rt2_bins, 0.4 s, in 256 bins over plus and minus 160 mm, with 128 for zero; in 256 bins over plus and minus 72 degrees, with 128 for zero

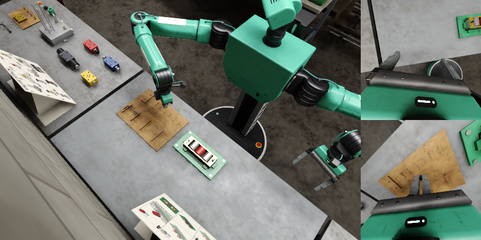R 474 -242 95, 0 0 -100, 42 91 0, 9. L 359 438 196, 49 -15 -86, -31 -95 -1, 110. Base. Camera 917 257 1084, -38 -33 -86, -69 72 2

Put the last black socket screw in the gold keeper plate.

0 141 193 127 128 128 188 255 128 128 128 128 128 128 0 128 128 128
